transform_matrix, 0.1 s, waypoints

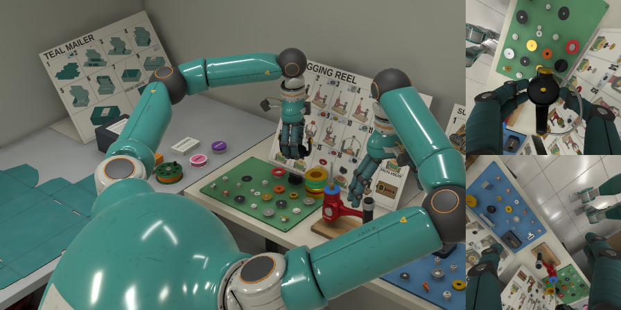R 482 -156 254, 1 0 -100, -90 43 0, 126, tips 0 -75 146, 12 74 147, -12 74 147. L 592 238 145, 0 0 -100, 85 52 0, 45, tips 0 33 145, 12 -29 146, -12 -30 146. Base. Camera -537 -1011 1153, 51 69 -52, 77 -63 -8
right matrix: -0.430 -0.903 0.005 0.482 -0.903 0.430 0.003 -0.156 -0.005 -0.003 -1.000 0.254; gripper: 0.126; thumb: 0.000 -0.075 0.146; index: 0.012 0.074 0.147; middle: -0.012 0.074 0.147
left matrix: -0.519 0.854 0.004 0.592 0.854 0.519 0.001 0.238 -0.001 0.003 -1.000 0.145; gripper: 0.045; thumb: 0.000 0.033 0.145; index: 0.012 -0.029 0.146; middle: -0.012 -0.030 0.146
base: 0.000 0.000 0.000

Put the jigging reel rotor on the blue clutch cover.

right matrix: -0.437 -0.900 0.010 0.482 -0.900 0.437 0.005 -0.156 -0.009 -0.007 -1.000 0.254
left matrix: -0.559 0.829 0.002 0.592 0.829 0.559 0.002 0.213 0.001 0.002 -1.000 0.161; gripper: 0.030; thumb: 0.000 0.017 0.141; index: 0.012 -0.016 0.143; middle: -0.012 -0.017 0.143
